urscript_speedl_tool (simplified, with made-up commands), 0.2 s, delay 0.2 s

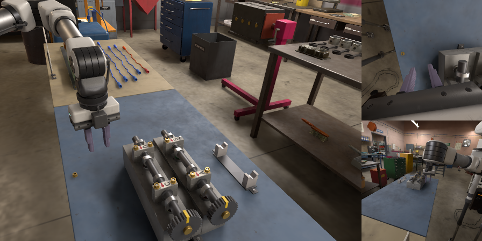R -191 422 546, -1 100 1, 83 0 56, 31. Base. Camera 530, 3 52 85, 100 -6 0

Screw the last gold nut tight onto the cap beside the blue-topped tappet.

speedl(in_tool([0.087, -0.095, 0.111, 0.00, 0.00, -1.18]), a=5)
rq_move(183)
set_base([0.000, 0.000, 0.00])
